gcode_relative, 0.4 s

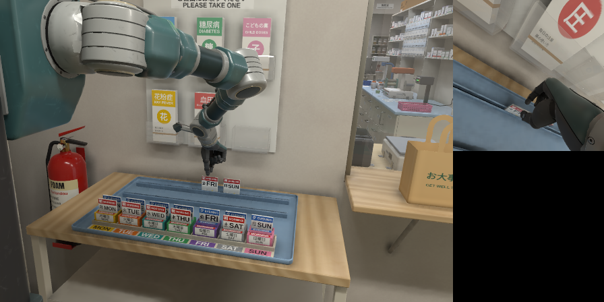R 687 -180 99, 1 1 -100, 99 -13 1, 6, tips 15 31 124, 16 62 126, 7 43 74, -10 40 66, -21 39 59. Base. Camera -476 -450 527, 94 17 -28, 19 -98 3

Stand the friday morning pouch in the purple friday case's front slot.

G91 G1 X-0.8 Y0.3 Z-3.6 A0.0 B0.0 C0.0 S6.6
